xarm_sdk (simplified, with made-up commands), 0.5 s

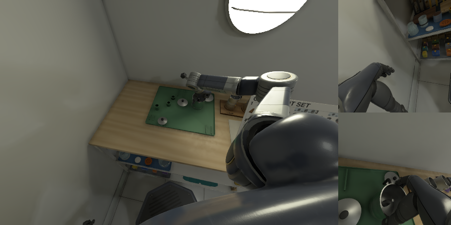R 523 -442 875, 0 0 -100, 25 -97 0, 80, tips 15 -4 125, 24 91 125, 6 91 125, -10 40 59, -21 40 53. L 140 363 601, 0 0 -100, -100 -10 0, 96, tips 15 12 123, 21 -106 124, 4 -106 125, -13 -107 122, -28 -104 102. Base. Camera 99 -31 1455, 55 -25 -80, -41 -91 0
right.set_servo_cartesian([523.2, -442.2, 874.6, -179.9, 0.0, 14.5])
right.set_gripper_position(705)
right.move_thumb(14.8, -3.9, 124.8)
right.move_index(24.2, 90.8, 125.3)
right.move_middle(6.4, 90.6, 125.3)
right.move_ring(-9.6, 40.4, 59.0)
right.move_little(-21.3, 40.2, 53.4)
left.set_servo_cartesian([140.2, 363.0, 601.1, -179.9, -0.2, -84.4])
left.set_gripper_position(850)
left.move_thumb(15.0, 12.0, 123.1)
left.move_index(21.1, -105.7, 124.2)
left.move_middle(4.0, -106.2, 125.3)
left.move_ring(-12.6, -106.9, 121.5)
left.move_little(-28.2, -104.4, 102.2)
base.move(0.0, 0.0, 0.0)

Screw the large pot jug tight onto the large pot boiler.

right.set_servo_cartesian([519.7, -459.6, 958.5, -180.1, -0.1, 14.4])
right.set_gripper_position(574)
right.move_thumb(16.1, 39.7, 124.7)
right.move_index(21.8, 61.5, 122.2)
right.move_middle(6.1, 63.2, 119.3)
right.move_ring(-10.1, 41.7, 56.5)
right.move_little(-21.4, 41.8, 50.5)
left.set_servo_cartesian([140.4, 363.0, 601.2, -179.9, -0.2, -84.4])
